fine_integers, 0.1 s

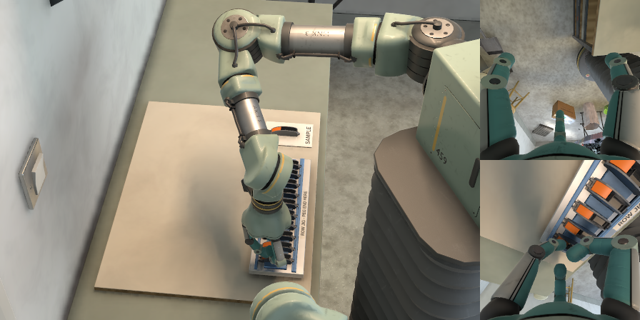R 386 -153 872, 1 0 -100, -92 40 -1, 11, tips 0 3 144, 16 10 109, -16 10 108. L 522 293 1105, 0 0 -100, 0 -100 0, 142, tips 0 82 147, 71 -41 147, -71 -41 147. Base. Camera 722 750 2113, -21 -67 -71, -95 31 -1
38583,-15317,87197,-17144,26240,-64,1139,0,320,14391,1640,950,10873,-1620,979,10831,52197,29272,110538,31407,2,-29,14210,0,8201,14657,7109,-4105,14652,-7110,-4104,14653,0,0,0

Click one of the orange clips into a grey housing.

38242,-15236,87185,-17208,26286,9,1054,0,-226,14770,1600,895,10885,-1633,991,10883,52228,29267,110541,31406,-3,-29,14210,0,8202,14656,7110,-4105,14652,-7110,-4105,14652,-23,9,1
